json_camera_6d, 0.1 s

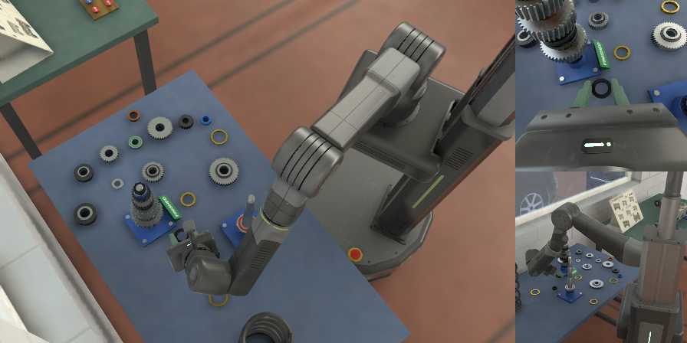R -187 157 1403, -36 -29 88, 89 -38 24, 36. Base. Camera 1397, 7 -41 -91
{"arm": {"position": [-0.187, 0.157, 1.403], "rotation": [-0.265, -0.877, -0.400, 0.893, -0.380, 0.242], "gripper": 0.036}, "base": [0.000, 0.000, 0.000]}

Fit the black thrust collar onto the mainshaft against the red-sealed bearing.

{"arm": {"position": [-0.180, 0.143, 1.376], "rotation": [-0.208, -0.917, -0.340, 0.934, -0.289, 0.209], "gripper": 0.023}, "base": [0.000, 0.000, 0.000]}
